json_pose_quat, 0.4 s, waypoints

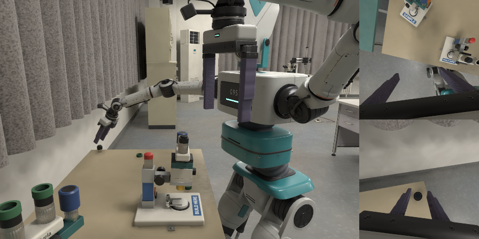R 592 -705 818, 40 -35 -85, -66 -75 0, 50. L 400 330 1178, 0 0 -100, 0 -100 0, 128. Base. Camera 694 785 1284, -37 -90 -24, -92 38 0
{"right": {"position": [0.592, -0.705, 0.818], "rotation": [0.097, 0.899, -0.340, 0.258], "gripper": 0.050}, "left": {"position": [0.400, 0.330, 1.178], "rotation": [0.000, 1.000, 0.001, 0.000], "gripper": 0.128}, "base": [0.000, 0.000, 0.000]}

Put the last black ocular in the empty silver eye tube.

{"right": {"position": [0.593, -0.705, 0.779]}, "left": {"position": [0.401, 0.330, 1.178]}}
